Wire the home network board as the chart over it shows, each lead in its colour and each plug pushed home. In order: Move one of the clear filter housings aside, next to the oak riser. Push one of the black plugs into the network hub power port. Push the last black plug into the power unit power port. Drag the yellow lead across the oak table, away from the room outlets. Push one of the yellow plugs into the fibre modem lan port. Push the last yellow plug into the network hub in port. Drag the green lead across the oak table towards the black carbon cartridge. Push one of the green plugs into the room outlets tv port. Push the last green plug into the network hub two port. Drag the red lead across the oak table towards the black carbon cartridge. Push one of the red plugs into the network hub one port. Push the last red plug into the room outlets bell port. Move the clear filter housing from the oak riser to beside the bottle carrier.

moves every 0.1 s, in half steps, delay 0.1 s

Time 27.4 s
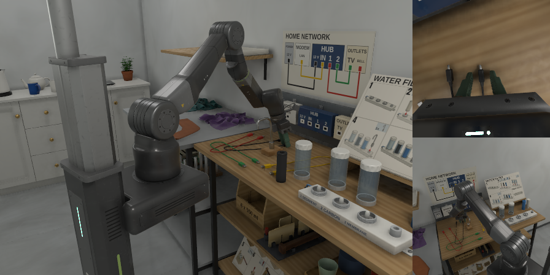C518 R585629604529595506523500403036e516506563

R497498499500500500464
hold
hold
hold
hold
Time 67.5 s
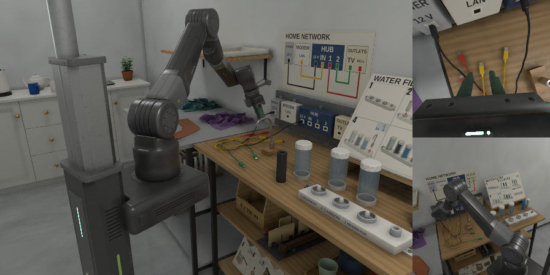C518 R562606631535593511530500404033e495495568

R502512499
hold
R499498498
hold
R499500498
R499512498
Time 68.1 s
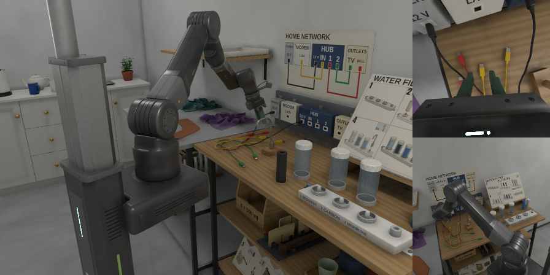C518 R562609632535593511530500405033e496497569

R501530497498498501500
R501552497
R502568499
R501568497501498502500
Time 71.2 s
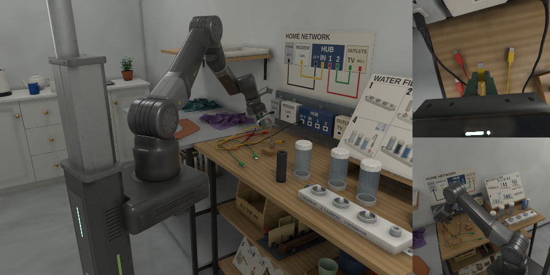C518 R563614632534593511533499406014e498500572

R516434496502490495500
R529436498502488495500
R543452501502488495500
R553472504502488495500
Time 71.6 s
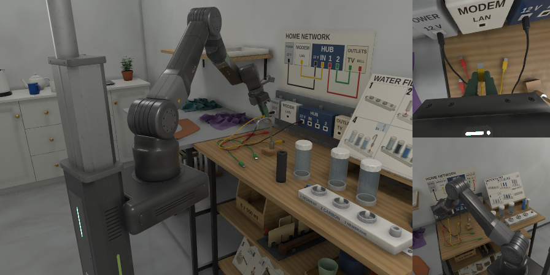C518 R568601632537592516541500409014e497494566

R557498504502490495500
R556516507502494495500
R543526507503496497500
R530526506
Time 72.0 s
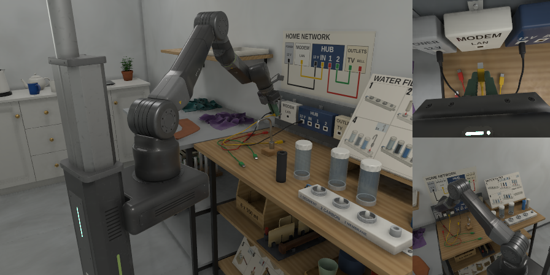C518 R580602633538590520547500411014e503497566

R518518504
R510510503
R504504500
hold
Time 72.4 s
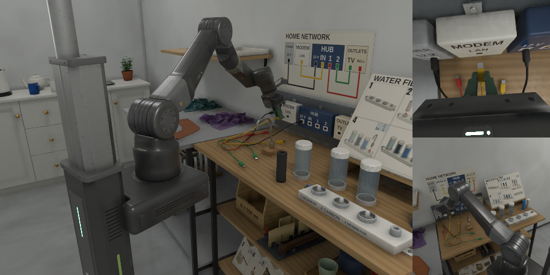C518 R583606635539590521547500412014e506502568

hold
hold
R503498501500498500500
R508498505499498498500
R515498507
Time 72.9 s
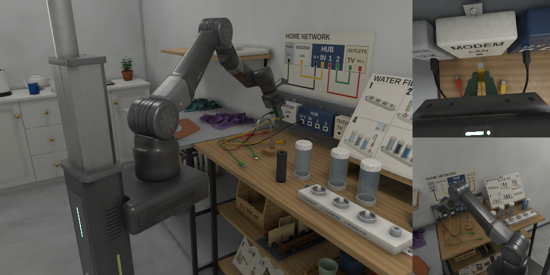C518 R584606635539590521548500412014e507503568

R518498508
R518498508
R519496510
R519498510502500499500
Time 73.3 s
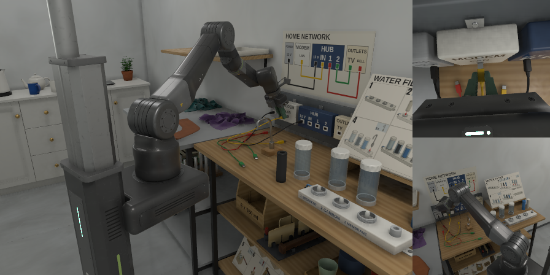C518 R588606637539590521548499412014e508506569

R521498509
R518498508501500497500
R515500507
hold
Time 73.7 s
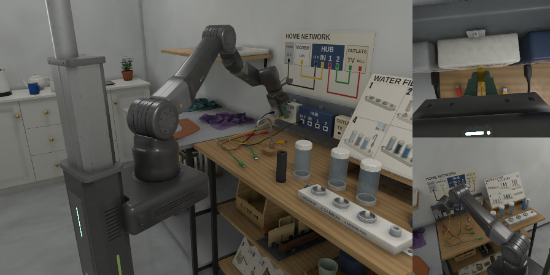C518 R591606639539590520548499412014e510509570

R510500505
R510500505503500497500
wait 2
R502500499
R494500496
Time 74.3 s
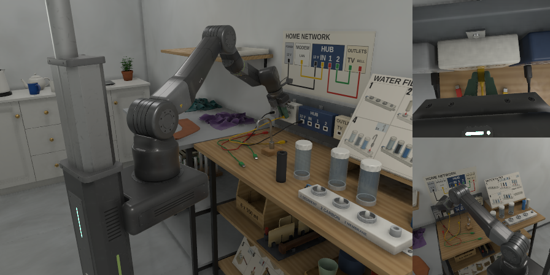C518 R591606639539590521548499412014e510509570

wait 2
R496498495
hold
R499498498500500500500
hold
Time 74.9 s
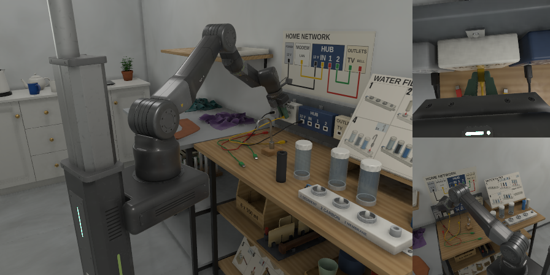C518 R591606639541589522548500412014e510508570

hold
hold
R497498497500500500514
hold
hold
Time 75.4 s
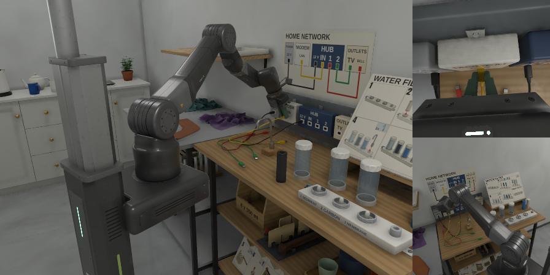C518 R591606639541589522548500412014e510508570

hold
hold
R497490497
R493482492
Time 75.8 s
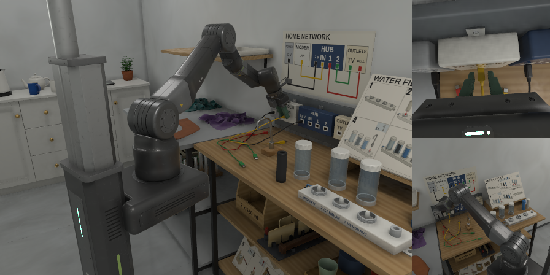C518 R590606639541589522548500412028e509508570

R486474480500502500500
R483472466501504502504
R479472444499508503500
R474478424499512503506
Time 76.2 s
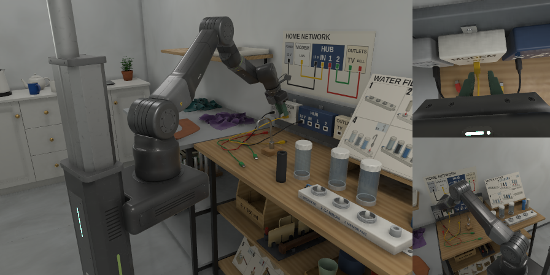C518 R587600633540589521546500411028e507502567

R472490421499512503500
R476500426499510503500
R483506444499508503500
R489508464
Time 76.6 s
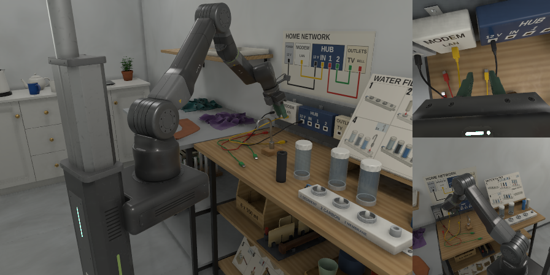C518 R582599617540590517538500408034e504491559

R494506483
hold
R499498498
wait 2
R494504502500502500500
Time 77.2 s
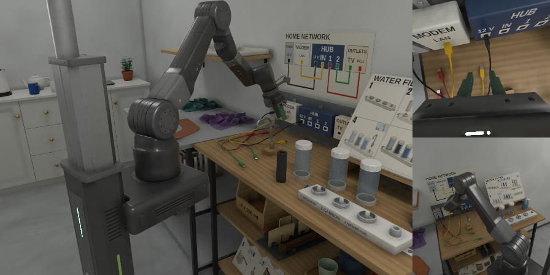C518 R581600614540590516537500407034e504489557

R489512504
R488534507
R489554506
R493570503
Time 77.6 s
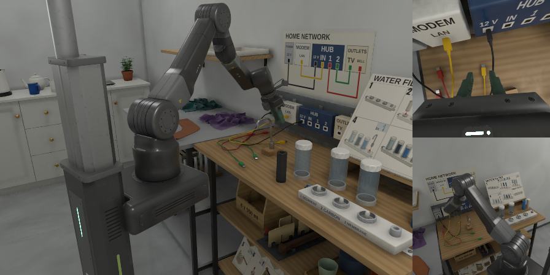C518 R579606615540590515536500407034e504491559

R497574499
R505568496
R512558491
R514544491
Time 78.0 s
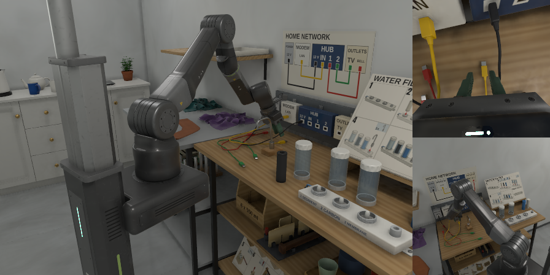C518 R580621615540590515536500407034e509500565

R512534493
R507522495
R501512497
R499504498
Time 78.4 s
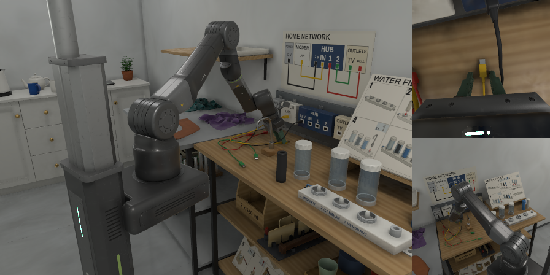C518 R582628614540590516536500407034e512506566

hold
R499500498502502499466
hold
R499498496500500500500
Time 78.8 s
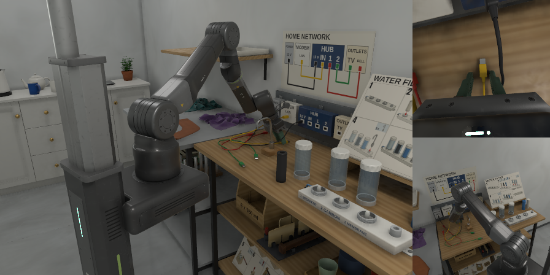C518 R582629614541590516536500407032e513506567

hold
hold
R497492499
R493482498
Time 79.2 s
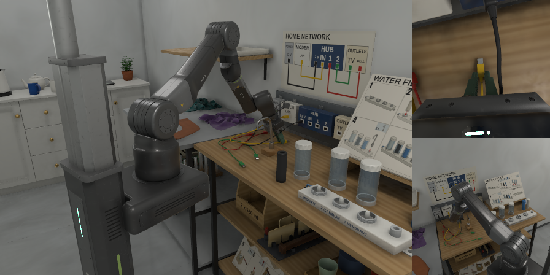C518 R582629614540590516536500407014e513506566

R485466495
R479454491
R484454491
R492464496
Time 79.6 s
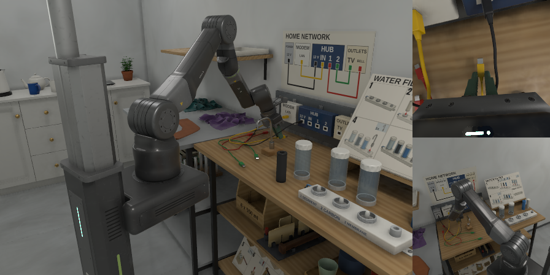C518 R579621613541590516536500407014e510501564

R497480499
hold
hold
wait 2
R497488499
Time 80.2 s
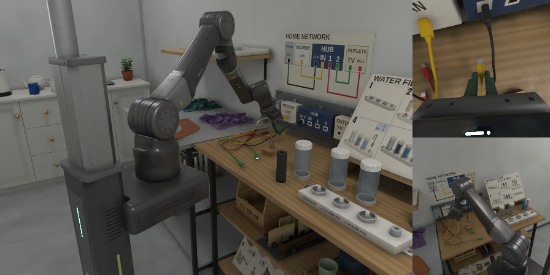C518 R579617613540590516536500407014e508497563

R497472499500498500500
R496450500500496500500
R496432500500494500500
R500416500500494500500
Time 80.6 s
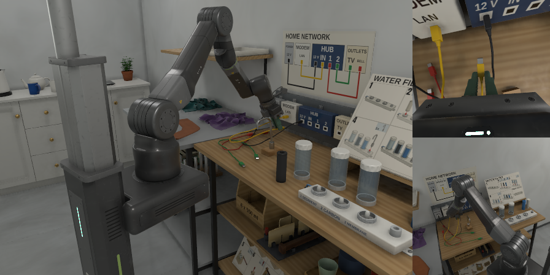C518 R578610613540590517538500407014e506494560

R509410496500494500500
R526420490499492498500
R542442482499492498500
R559476474500494500500
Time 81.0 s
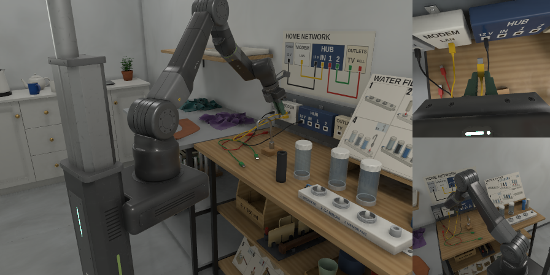C518 R582592612540590519543500410014e502485553

R566508467500494500500
R561536464500494500500
R548550469
R532552477
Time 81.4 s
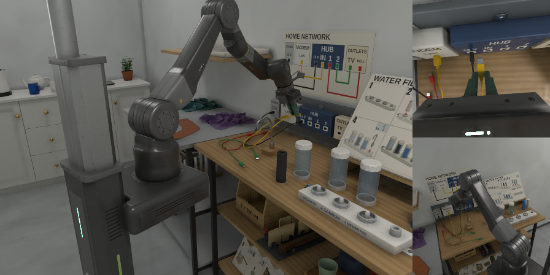C518 R596596605538590520547500412014e510488551

R519544487499498498500
R510530492
R504518494500500500500
R501506497
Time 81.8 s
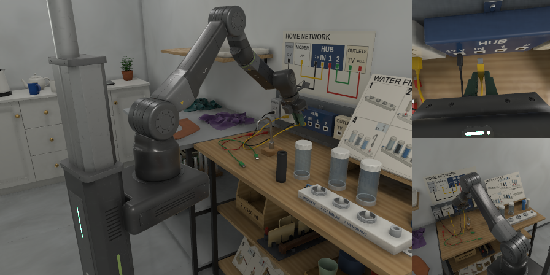C518 R600605602539590520548499412014e516494552

hold
hold
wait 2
R503500501
R509500507
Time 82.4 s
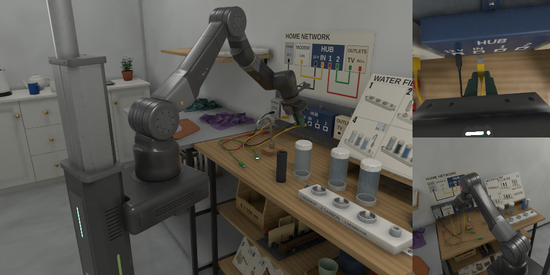C518 R600605602539590521548500412014e517494552

R517498511
R519498510
R518498508502500499500
R513498506
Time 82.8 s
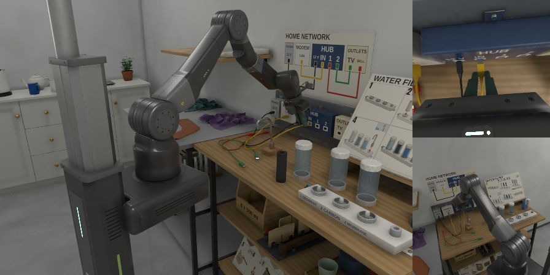C518 R604606605538590520548500412014e518497553

R514498508
R516498509
R519498510502500495500
R519498510
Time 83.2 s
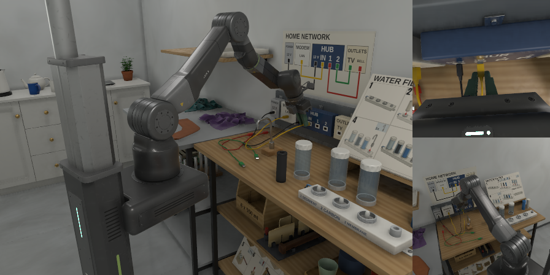C518 R605606605537591520547500412014e519499554

hold
hold
R516500509
hold
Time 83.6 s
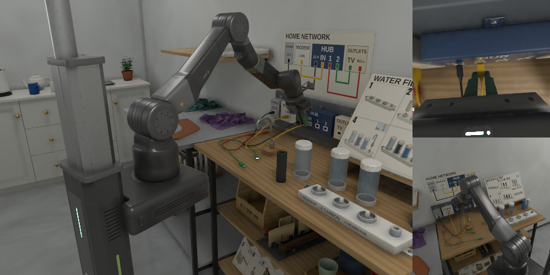C518 R605606605538590520547500412014e520499554

hold
R516500509
R519500510504500494500
R519500510
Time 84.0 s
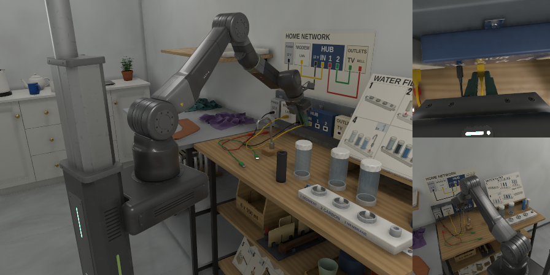C518 R606606606538590520547500412014e520499554

R519500510
R519500510
hold
hold
R519500512
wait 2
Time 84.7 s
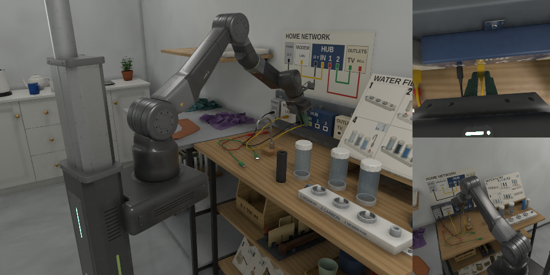C518 R606606606538590520547500412014e520500554

R508500505
R499500498
R497500497
hold
hold
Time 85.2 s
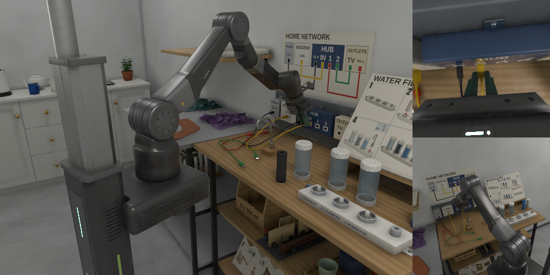C518 R606606606540589521547500412014e519498554

R497498499502500499514
hold
hold
R497498499
hold
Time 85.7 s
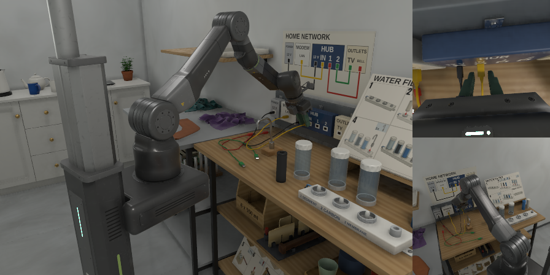C518 R606606606540589522547501412028e519498554

hold
R497494499
R495486498
R489476500498500501497
R478466504498498501500
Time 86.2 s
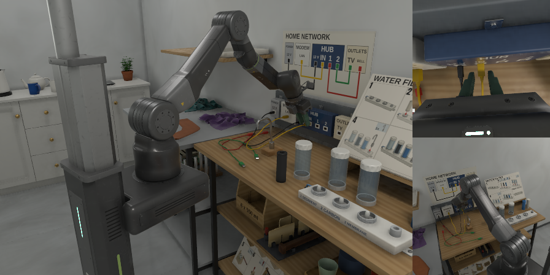C518 R605604606540589522547501412028e519497553

R462458512499498503500
R442458517496496506500
R426466524495494508493
R411480525495494510500
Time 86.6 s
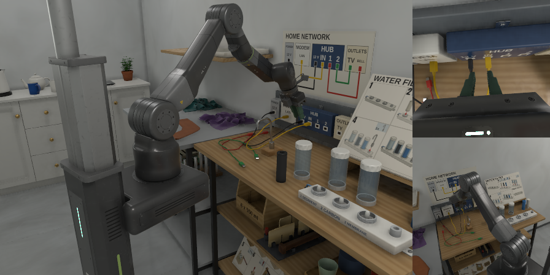C518 R597596608538590521549500413025e512491552

R403494526493494511500
R398502523492494512500
R395508522492492512500
R397506521494492513500
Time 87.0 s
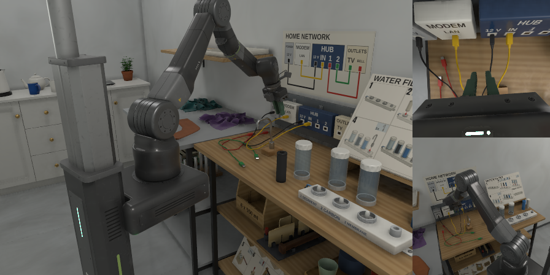C518 R576595614529594518553500415018e502485554

R397508521494492513500
R396508520492492512500
R394508520492492512500
R394508520493494511500
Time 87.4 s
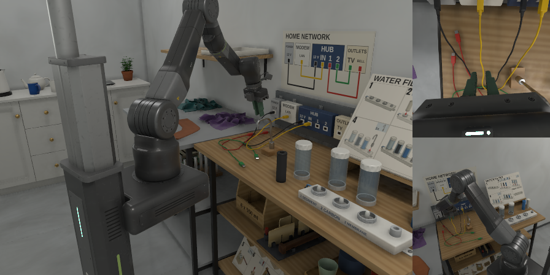C518 R554597618520597514558500419018e493482557

R399510521493494511500
R404516519493494511500
R415528517495494508500
R426542513494496507500
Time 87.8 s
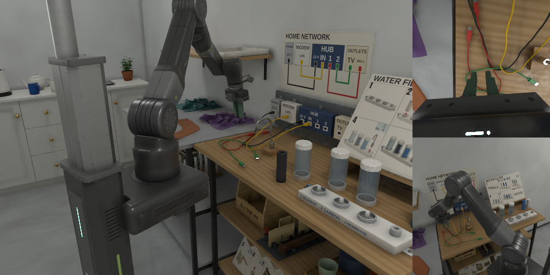C518 R531599623512599509562500422018e483482560

R440552510496498506500
R458554507499498503500
R474544503
R485530501
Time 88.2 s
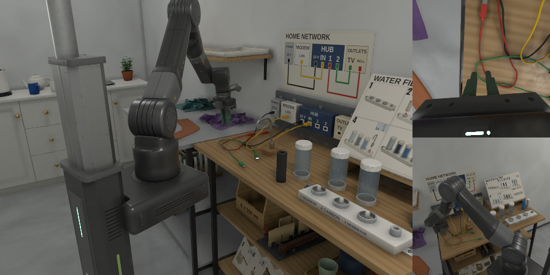C518 R518610626508599506564499423018e479486567

R493518498
hold
R499498498
hold
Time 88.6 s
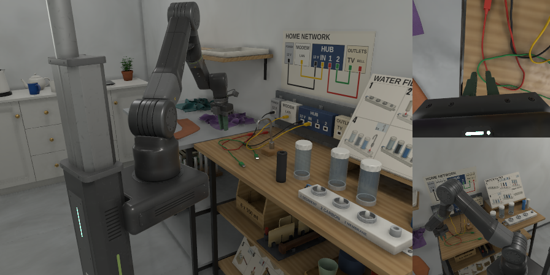C518 R516615626508599506564500423018e478488569

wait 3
R501498497
hold
R501498497
hold
hold
R495510498500492500500
R488524496501482502500
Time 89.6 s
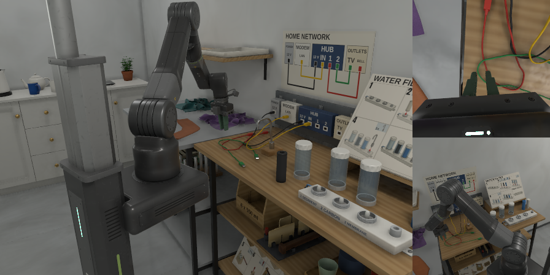C518 R516615627508599507565500424018e478488569

R481542494501474502500
R478552493500468500500
R483546494500474500500
R490536495500486500500
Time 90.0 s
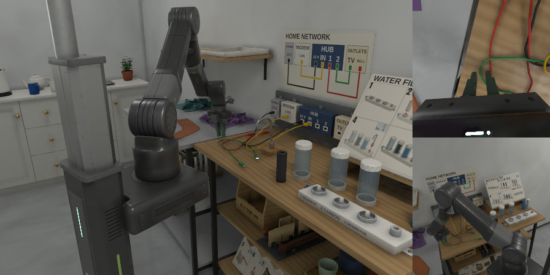C518 R512625626506600508579500438018e478492573

R496524495
R499514496
hold
hold
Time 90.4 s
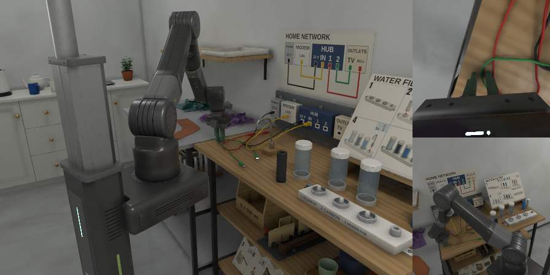C518 R511630625506600508581500441018e478496576

R501498497500500500482
hold
hold
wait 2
R499498498
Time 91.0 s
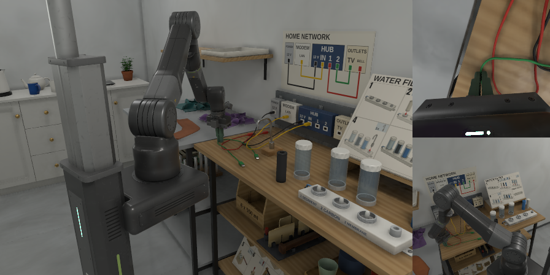C518 R511630625506600508581500441003e479496576

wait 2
R499494498
R499488498
R500476496
R500462494
R499444492
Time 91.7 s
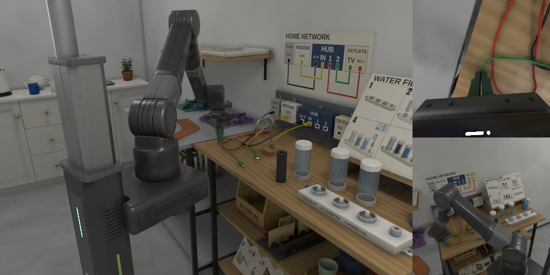C518 R511627625506600508581500441003e478494574

R496426491
R495410487
R496400484
R496394482
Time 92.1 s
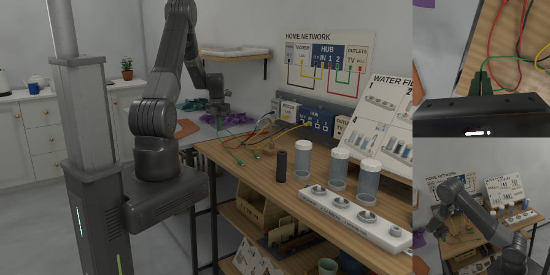C518 R510612624506599508581500441003e476484566

R495392481
R495392481500502500500
R497392480500504500500
R496392478500508500500
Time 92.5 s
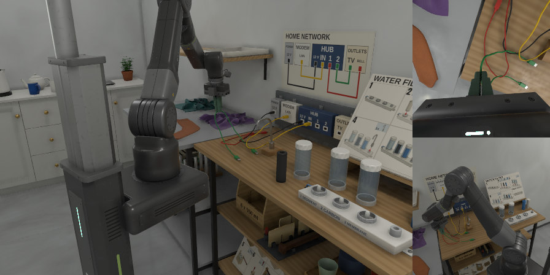C518 R509589620506599508581500441003e472472551

R496392478500510500500
R495392476498512501500
R497392474498516501500
R497392474500518500500
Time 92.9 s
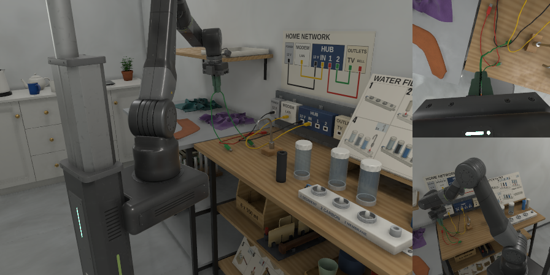C518 R508565615506599508576500435003e468464537

R497392474500516500500
R495396476500516500500
R495402476500516500500
R497416480500512500500
